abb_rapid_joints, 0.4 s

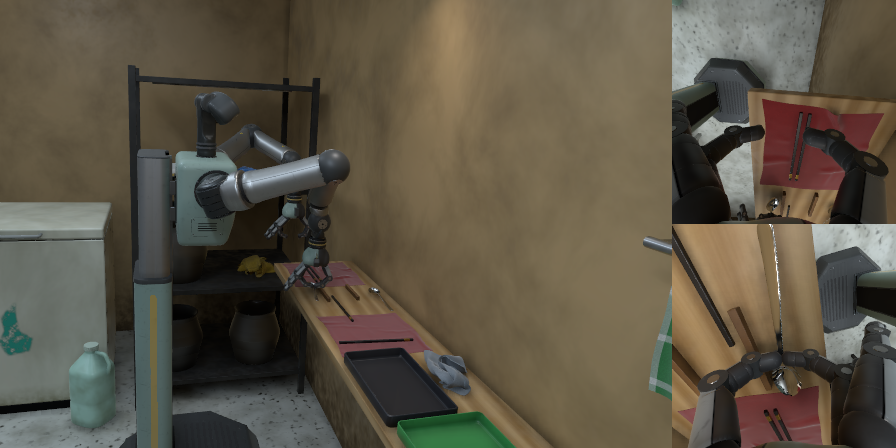R joints 114 28 -124 125 -59 7 12, 401 -128 31, -4 1 -100, -98 17 4, 0, tips 0 -11 128, 23 92 138, 0 5 129, -23 89 140. L joints 125 53 -122 130 -74 13 -16, 412 255 105, 0 -1 -100, 100 1 0, 39, tips 0 29 129, 23 -102 129, 0 -28 130, -23 -102 130. Torso joints 708. Base. Camera -91 -1903 691, 29 93 -23, 96 -29 6
T_ROB_R: MoveAbsJ [114.0,27.9,-124.2,125.4,-59.4,7.1,12.2], vmax, fine, tool0;
T_ROB_R: g_MoveTo 0.0;
T_ROB_R: Set_thumb [0.0,-11.4,128.3];
T_ROB_R: Set_index [23.0,91.8,138.1];
T_ROB_R: Set_middle [0.0,5.0,129.4];
T_ROB_R: Set_ring [-23.0,88.6,140.0];
T_ROB_L: MoveAbsJ [124.6,52.7,-122.5,130.2,-73.6,12.8,-15.7], vmax, fine, tool0;
T_ROB_L: g_MoveTo 39.5;
T_ROB_L: Set_thumb [0.0,29.3,129.1];
T_ROB_L: Set_index [23.0,-102.4,129.1];
T_ROB_L: Set_middle [0.0,-27.9,130.5];
T_ROB_L: Set_ring [-23.0,-102.3,129.5];
Set_torso [708.2];
Set_base [0.0,0.0,0.0];

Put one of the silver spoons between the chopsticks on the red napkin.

T_ROB_R: MoveAbsJ [114.5,28.0,-123.9,125.6,-59.7,7.7,12.4], vmax, fine, tool0;
T_ROB_R: Set_thumb [0.0,-8.8,126.7];
T_ROB_R: Set_index [23.0,92.1,138.3];
T_ROB_R: Set_middle [0.0,1.5,127.3];
T_ROB_R: Set_ring [-23.0,89.2,139.5];
T_ROB_L: g_MoveTo 39.8;
T_ROB_L: Set_thumb [0.0,29.6,129.2];
T_ROB_L: Set_index [23.0,-101.9,129.7];
T_ROB_L: Set_middle [0.0,-28.0,130.4];
T_ROB_L: Set_ring [-23.0,-102.2,129.6];
